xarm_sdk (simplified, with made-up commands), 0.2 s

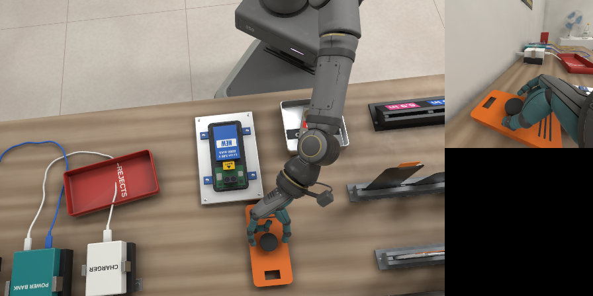R 683 306 838, 57 45 -68, 62 -78 0, 35, tips 12 7 104, 12 71 105, 5 37 62. Camera 781 299 1588, -27 -23 -94, -54 84 -5
arm.set_servo_cartesian([683.5, 306.2, 837.7, 179.8, -46.9, 38.4])
arm.set_gripper_position(366)
arm.move_thumb(12.5, 6.8, 104.2)
arm.move_index(12.5, 71.5, 105.3)
arm.move_middle(5.4, 36.7, 62.3)

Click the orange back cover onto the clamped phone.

arm.set_servo_cartesian([683.9, 305.8, 833.4, 179.8, -46.9, 38.4])
arm.set_gripper_position(367)
arm.move_index(12.6, 72.1, 105.2)
arm.move_middle(5.4, 36.2, 62.1)
